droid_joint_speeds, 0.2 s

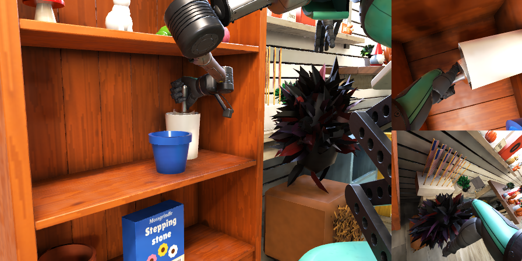R joints 135 15 -89 114 -111 95 -82, 505 77 769, 0 0 -100, 100 0 0, 96, tips 15 -12 123, 21 106 124, 4 106 125, -13 107 122, -28 104 102. L joints -10 63 12 117 154 69 -148, 498 581 592, 1 93 -38, -99 -5 -14, 0, tips 63 -96 79, 22 -37 60, 5 -41 66, -12 -41 59, -29 -45 51. Torso joints 16. Camera -580 473 660, 99 1 -15, 1 -100 -1

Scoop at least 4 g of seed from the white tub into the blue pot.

[0.00, 0.00, 0.00, -0.01, 0.00, 0.00, 0.00, 0.00, 0.000, 0.000, 0.000, 0.000, 0.000, 0.000, 0.000, 0.000, 0.000, 0.000, 0.000, 0.000, 0.000, 0.000, 0.000, 0.01, 0.00, -0.01, -0.01, 0.00, 0.00, 0.00, 1.00, 0.000, 0.000, 0.000, 0.000, 0.000, 0.000, 0.000, 0.000, 0.000, 0.000, 0.000, 0.000, 0.000, 0.000, 0.000, 0.000]
